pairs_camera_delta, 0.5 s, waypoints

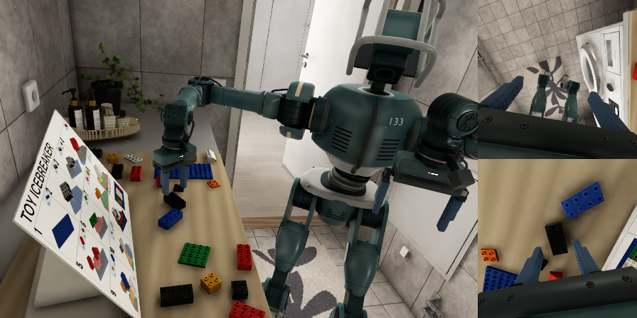R -180 78 886, -11 88 46, -68 27 -68, 50. L 333 110 620, -12 88 45, -94 -24 23, 110. Base. Camera 562, 12 -88 -45

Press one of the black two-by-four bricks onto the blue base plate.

R: position x=-1 y=+17 z=+8 rotation rx=-0.1 ry=+0.0 rz=+0.0 | L: position x=+0 y=+0 z=+0 | base forward=+0 left=+0 turn_left=+0.0
